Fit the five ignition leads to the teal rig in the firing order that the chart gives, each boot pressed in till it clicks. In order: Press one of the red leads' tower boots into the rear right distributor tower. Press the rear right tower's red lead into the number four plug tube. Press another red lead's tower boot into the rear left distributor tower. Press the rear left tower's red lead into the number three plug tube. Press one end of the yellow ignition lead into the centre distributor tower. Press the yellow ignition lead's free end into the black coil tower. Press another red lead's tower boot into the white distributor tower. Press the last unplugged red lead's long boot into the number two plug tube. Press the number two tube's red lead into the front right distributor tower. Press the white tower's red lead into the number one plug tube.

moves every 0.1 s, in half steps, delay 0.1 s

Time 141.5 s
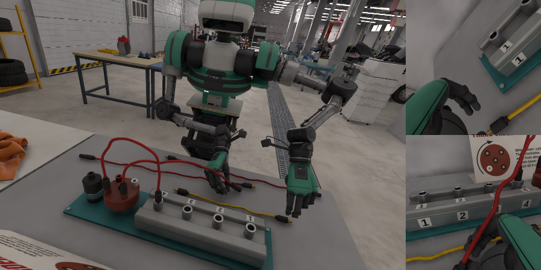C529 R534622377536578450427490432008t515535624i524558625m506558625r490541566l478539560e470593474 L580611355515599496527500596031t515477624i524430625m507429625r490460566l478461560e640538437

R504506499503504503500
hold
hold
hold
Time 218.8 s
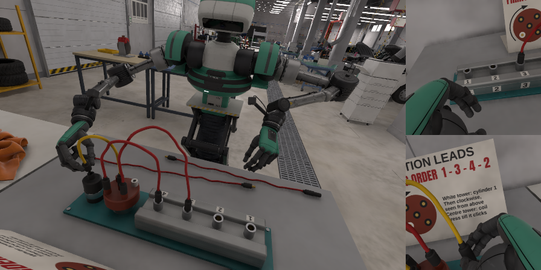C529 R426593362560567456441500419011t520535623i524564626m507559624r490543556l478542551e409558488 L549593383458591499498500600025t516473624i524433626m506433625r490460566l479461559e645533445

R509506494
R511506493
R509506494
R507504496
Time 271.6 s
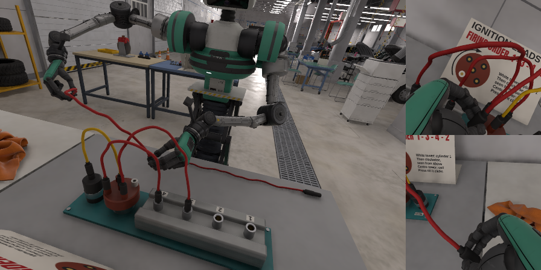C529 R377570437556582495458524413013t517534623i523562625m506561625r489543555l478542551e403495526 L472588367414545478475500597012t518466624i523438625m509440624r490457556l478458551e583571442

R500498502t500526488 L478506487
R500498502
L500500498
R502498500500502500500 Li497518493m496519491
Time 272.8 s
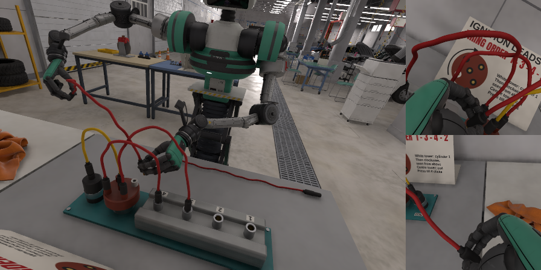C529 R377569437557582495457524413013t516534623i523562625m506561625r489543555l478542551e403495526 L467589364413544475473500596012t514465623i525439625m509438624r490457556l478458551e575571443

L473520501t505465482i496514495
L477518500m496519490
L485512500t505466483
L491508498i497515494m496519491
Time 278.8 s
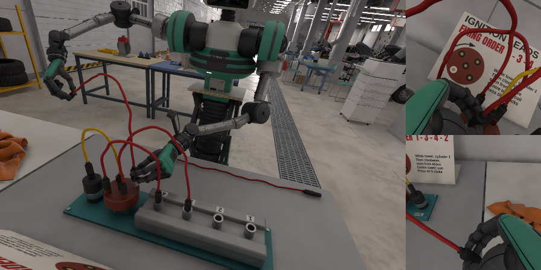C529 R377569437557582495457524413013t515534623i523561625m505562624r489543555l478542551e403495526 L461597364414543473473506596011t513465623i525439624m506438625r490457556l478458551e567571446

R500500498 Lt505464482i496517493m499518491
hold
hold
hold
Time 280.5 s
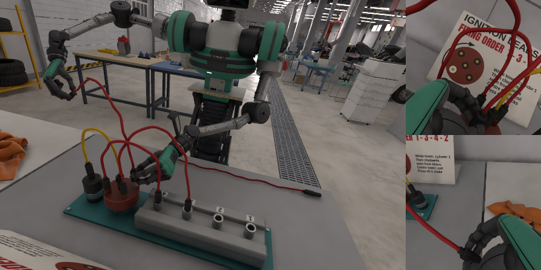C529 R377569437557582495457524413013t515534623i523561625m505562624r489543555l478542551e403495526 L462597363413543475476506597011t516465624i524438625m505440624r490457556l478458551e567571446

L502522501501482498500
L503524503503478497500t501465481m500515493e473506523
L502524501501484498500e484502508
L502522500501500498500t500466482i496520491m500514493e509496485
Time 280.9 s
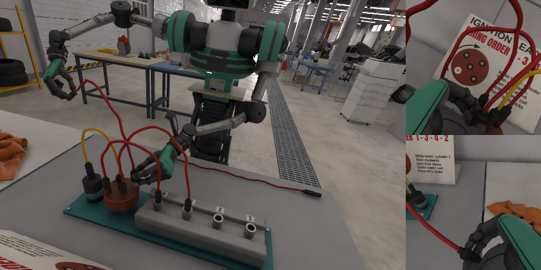C529 R377569438557582495457524413013t515534623i523561625m505562624r489543555l478542551e403495526 L462598363416543467466507594011t517465623i525438625m506440624r490457556l478458551e563572449

L503516495501514498500
L503516495501516498500
hold
Lt499463480i496521491m498515492
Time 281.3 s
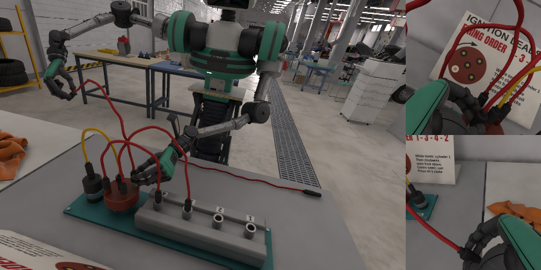C529 R377569437557582495457524413013t515534623i523561625m505562624r489543555l478542551e403495526 L462599363414543473473507596011t518465623i525438625m507440624r490457556l478458551e566571445

hold
L501514498t499471487i496516494m499512495
L502506500t499490497i498506499m501504499
L504498499t500501500i500499500m501499500
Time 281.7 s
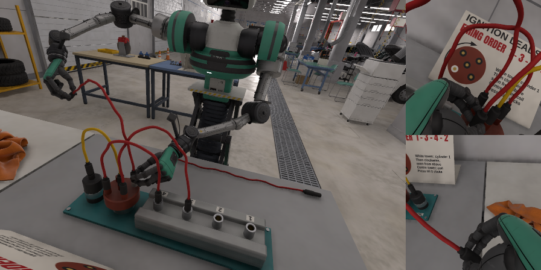C529 R377569438557582495457524413013t515534623i523561625m505562624r489543555l478542551e403495526 L462599363414543473473507596011t518466624i525438625m506440624r490457556l478458551e566571445

L508494500t500501500i500499500m501499500
L517488504t500501500i500498500m500498500
L536478511t500501499i500498500m500497500
L554472519502502500500t500502499i500497500m500497500e567504497
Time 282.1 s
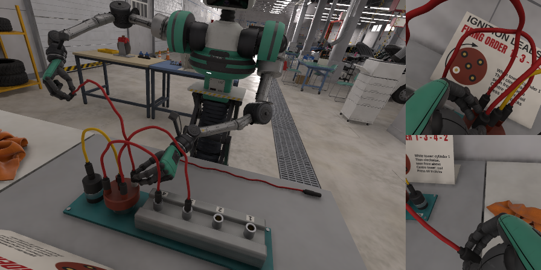C529 R377570437557582495457524413013t515534623i523561625m505562624r489543555l478542551e403495526 L464597363414544473473507596016t518468624i525436625m507438624r490457556l478458551e569571445

L574474522505504497500t499505500m500497500r500501502l500501501e593498493
L587478527507508494500t498504501i499499500m500497501r500502506l500502505e609490491
L597482533508510492500r500501504l500501504e620480492
L603480533508512490500r500501503l500500504
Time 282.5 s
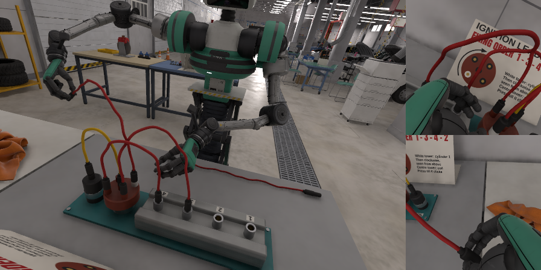C529 R377569437557582495457524413013t515534623i523561625m505562624r489543555l478542551e403495526 L480593369415547477476504597024t516473624i524433625m507434625r490459560l478460554e587571444

L606482535509514487500r500502504l501501504
L607484532508516483500l501501504
L608488528505520478500e618416486
L611490523503522472500r500500502e612400486
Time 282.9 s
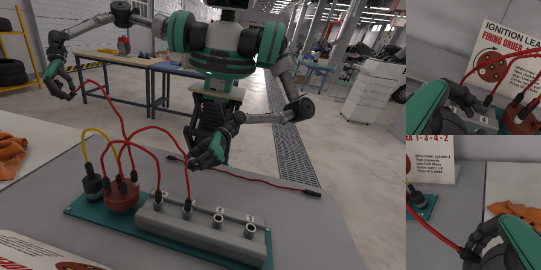C529 R377569437557582495457524413013t515534623i523561625m505562624r489543555l478542551e403495526 L502589376419557488486501599024t516473624i524433625m507434625r490461564l479461559e611563443

L613490521503522470500e601392493
L611492521503522470500r500499501e588392504
L608494520502522468500r500499501e575392512
L606496518500520467500e562398517
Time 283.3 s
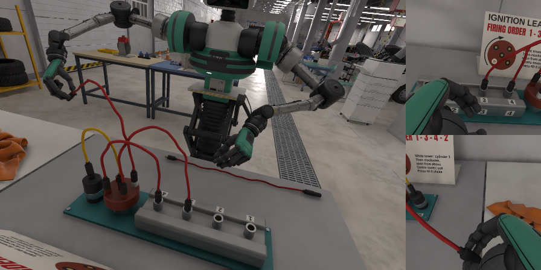C529 R377569437557582495457524413013t515534623i523561625m505562624r489543555l478542551e403495526 L526589381431573500501501600024t516473624i524433625m507434625r490460566l479461559e632542442

L603504515500518467500
L598510510499518465500
L595512507497518466500
L586514507496516468500
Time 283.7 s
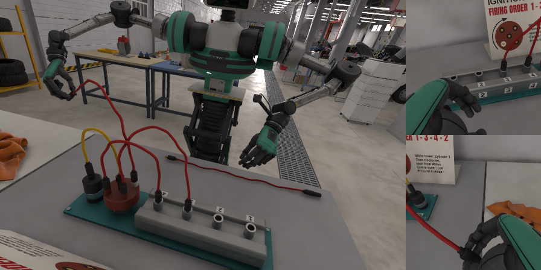C529 R377569437557582495457524413013t515534623i523561625m505562624r489543555l478542551e403495526 L547590384451587506514501599024t516473624i524433625m507434625r490460566l479461559e643524446

L565512504497512474500
L542508504499508482500
L523504500
hold
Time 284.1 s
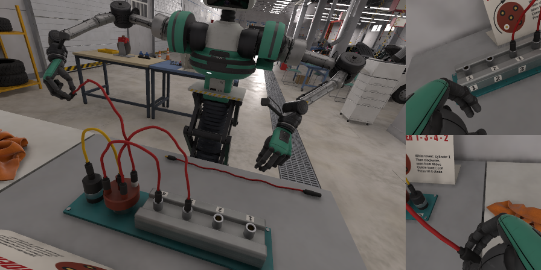C529 R377569437557582495457524413013t515534623i523561625m505562624r489543555l478542551e403495526 L560593385466594507521500598024t516473624i524433625m507434625r490460566l479461559e646516450

hold
hold
B500502500
B499508500
B498516500
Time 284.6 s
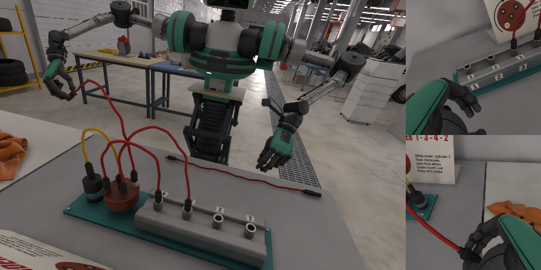C529 R377570437557582495457524413013t515534623i523561625m505562624r489543555l478542551e403495526 L560593384467594507521500598024t516473624i524433625m507434625r490460566l479461559e646516450

B497525500
B497533500
B496541499
B495546499
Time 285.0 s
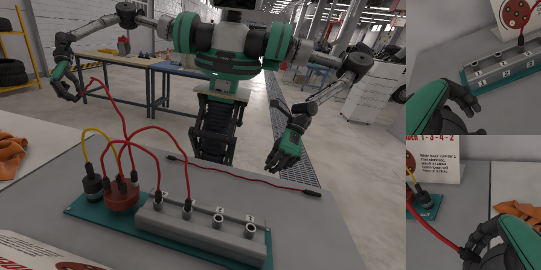C529 R386570436557582495457524413013t515534623i523561625m505562624r489543555l478542551e412495525 L569593383467594507521500598024t516473624i524433625m507434625r490460566l479461559e656516448

L502500500 B494551500
B494553500
B494555499
B494555499
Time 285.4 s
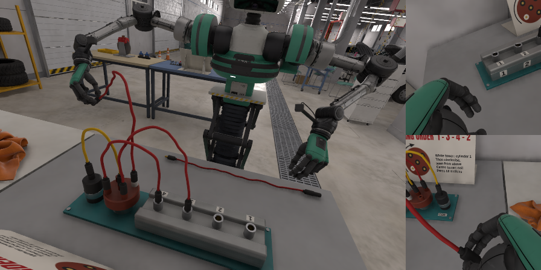C529 R406570432557582495457524413013t515534623i523561625m505562624r489543555l478542551e433495521 L590593379467594507521500598024t516473624i524433625m507434625r490460566l479461559e676516445

B494554500
Rt501527488m500486494 B494550500
B495546500
B496540500
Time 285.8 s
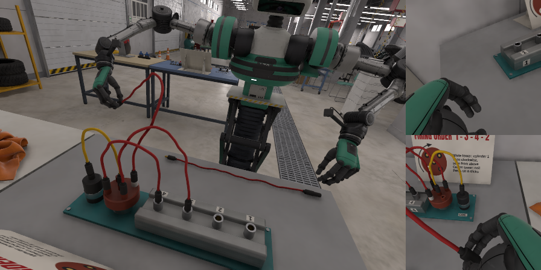C529 R429569428556582495457524413013t515534623i523561625m505562624r489543555l478542551e455495517 L612593375466594508521500598024t516473624i524433625m507434625r490460566l479461559e698516441

B497532500
B497524499
B498516499
hold
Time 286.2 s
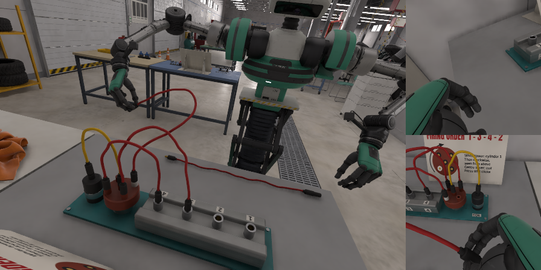C529 R443569426556582495457524413013t514534623i523561625m506562625r489543555l478542551e468495515 L626593372466594508522500598024t516473624i524433625m507434625r490460566l479461559e711516438

hold
hold
hold
hold
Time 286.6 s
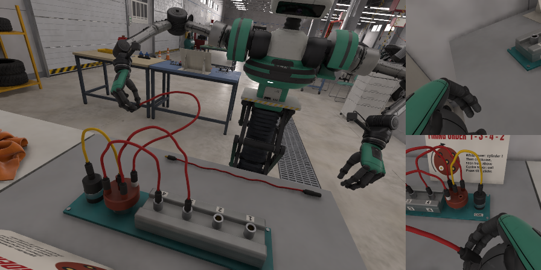C529 R444570426557582495457524413013t514534623i523561625m506562625r489543555l478542551e470495515 L627593372467594508522500598024t516473624i524433625m507434625r490460566l479461559e713516437

hold
hold
hold
hold
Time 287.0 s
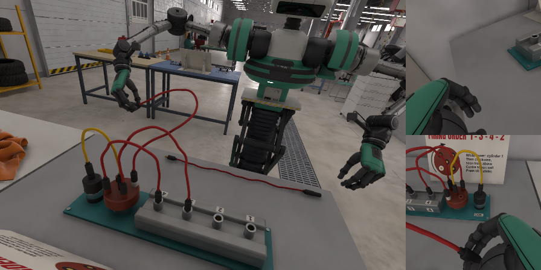C529 R444569426556582495457524413013t514534623i523561625m506562625r489543555l478542551e470495515 L627593372466594508522500598024t516473624i524433625m507434625r490460566l479461559e713516437

hold
hold
hold
hold
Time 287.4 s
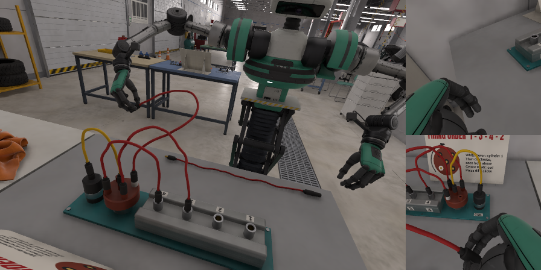C529 R444569426557582495457524413013t514534623i523561625m506562625r489543555l478542551e470495515 L627593372467594508522500598024t516473624i524433625m507434625r490460566l479461559e713516437

R507508496499498502500t502527488i499489496m500485493
R516520490499496502500
R530538482497490505500
R542554472494488510500
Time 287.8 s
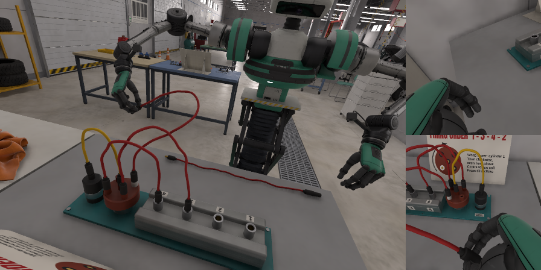C529 R445571425556583495458523412013t514534623i524561624m507562625r489543555l478542551e470496515 L627593372467594508522500598024t516473624i524433625m507434625r490460566l479461559e713516437

R557566465493486514500
R567572462496488516500t503529487i498489496m498483492
R575566462502496516500t504533484i497486495m498481491
R582558464507506519500t505536481i497484494m498479489
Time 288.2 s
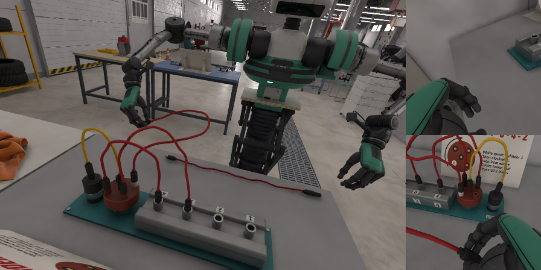C529 R456585418549587497465517408013t514534623i524561624m507562625r489543555l478542551e469506514 L627593372467594508522500598024t516473624i524433625m507434625r490460566l479461559e713516437

R585546468511514520500t506538479i497483493
R585536470513518519500m497478488
R588532471515524519500
R593534469516528521500
